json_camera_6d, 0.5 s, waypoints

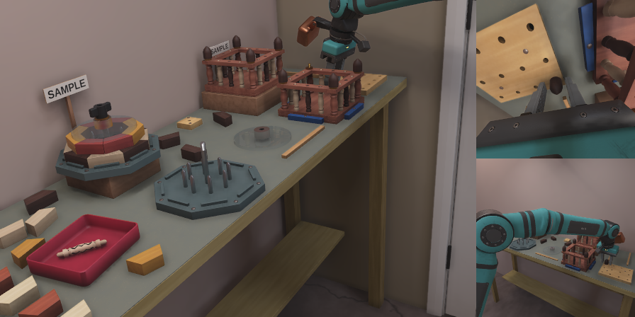R 273 -228 1505, -9 83 55, -65 37 -67, 38. Camera 1324, -9 -91 -41
{"arm": {"position": [0.273, -0.228, 1.505], "rotation": [0.756, 0.416, -0.505, -0.648, 0.369, -0.666], "gripper": 0.038}}

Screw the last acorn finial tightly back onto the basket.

{"arm": {"position": [0.272, -0.233, 1.504], "rotation": [0.756, 0.417, -0.505, -0.648, 0.370, -0.666], "gripper": 0.000}}
